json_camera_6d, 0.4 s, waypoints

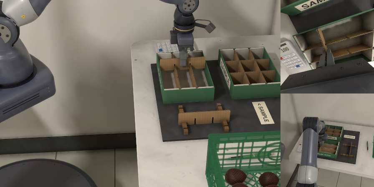R 144 -108 1575, 2 81 59, 6 59 -81, 3. Camera 1659, -2 -81 -59
{"arm": {"position": [0.144, -0.108, 1.575], "rotation": [0.998, -0.052, 0.041, 0.064, 0.590, -0.805], "gripper": 0.003}}

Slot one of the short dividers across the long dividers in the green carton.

{"arm": {"position": [0.144, -0.090, 1.588], "rotation": [0.998, -0.051, 0.042, 0.064, 0.588, -0.806], "gripper": 0.000}}
